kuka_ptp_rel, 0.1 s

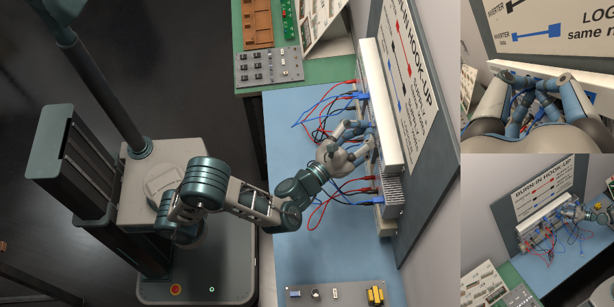R joints 61 -52 20 125 -65 -32 92, 637 47 318, 75 66 1, 44 -48 -76, 6, tips 0 -18 154, 10 0 151, 0 7 150, -15 0 153. Torso joints 527. Base. Camera 470 -579 1377, -15 48 -87, 99 3 -16

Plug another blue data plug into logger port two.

PTP_REL {A1 -0.08, A2 0.08, A3 0.03, A4 -0.12, A5 0.04, A6 0.03, A7 0.08}
GRIP(0.0)
